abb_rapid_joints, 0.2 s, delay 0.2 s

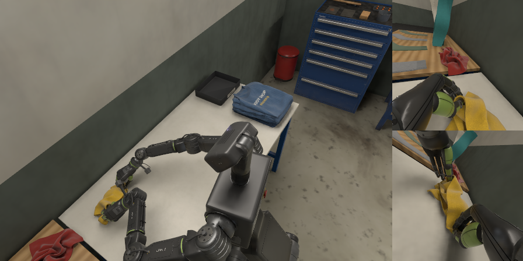R joints 63 10 -73 35 111 -38 -62, 658 -18 16, 14 22 -97, 50 82 26, 0, tips 16 45 121, 20 55 124, 4 57 124, -13 54 122, -27 56 109. L joints 60 23 -81 82 7 -88 156, 636 150 75, 69 -17 -70, -24 -97 0, 1, tips 16 -42 122, 21 -58 125, 4 -57 124, -13 -55 121, -28 -57 109. Torso joints 439. Base. Camera -85 532 1294, 31 -61 -73, -92 -39 -6
T_ROB_R: MoveAbsJ [63.5,10.0,-73.3,35.2,111.0,-37.7,-61.7], vmax, fine, tool0;
T_ROB_R: g_MoveTo 0.0;
T_ROB_R: Set_thumb [16.0,44.5,120.8];
T_ROB_R: Set_index [20.3,55.2,123.9];
T_ROB_R: Set_middle [3.6,57.1,124.3];
T_ROB_R: Set_ring [-12.8,54.1,121.7];
T_ROB_R: Set_little [-27.2,56.1,109.3];
T_ROB_L: MoveAbsJ [59.7,22.7,-81.4,82.4,6.7,-88.0,156.3], vmax, fine, tool0;
T_ROB_L: g_MoveTo 0.6;
T_ROB_L: Set_thumb [16.4,-42.0,122.2];
T_ROB_L: Set_index [21.4,-57.7,124.5];
T_ROB_L: Set_middle [3.9,-57.5,123.9];
T_ROB_L: Set_ring [-12.6,-54.8,121.5];
T_ROB_L: Set_little [-27.5,-56.6,109.4];
Set_torso [438.9];
Set_base [0.0,0.0,0.0];

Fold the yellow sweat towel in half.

T_ROB_R: MoveAbsJ [65.5,14.7,-76.9,44.6,106.9,-36.0,-51.4], vmax, fine, tool0;
T_ROB_R: g_MoveTo 0.4;
T_ROB_R: Set_thumb [16.9,49.8,118.8];
T_ROB_R: Set_index [20.2,51.6,122.7];
T_ROB_R: Set_middle [4.2,54.6,123.4];
T_ROB_R: Set_ring [-12.8,53.5,121.7];
T_ROB_R: Set_little [-27.2,55.1,109.3];
T_ROB_L: MoveAbsJ [60.6,23.4,-80.2,85.5,7.5,-90.7,155.0], vmax, fine, tool0;
T_ROB_L: g_MoveTo 0.4;
T_ROB_L: Set_thumb [16.5,-47.7,120.2];
T_ROB_L: Set_index [21.0,-52.7,122.9];
T_ROB_L: Set_middle [4.0,-57.2,123.9];
T_ROB_L: Set_ring [-12.6,-55.4,121.4];
T_ROB_L: Set_little [-27.4,-57.4,109.4];
Set_base [-0.1,-0.1,0.0];
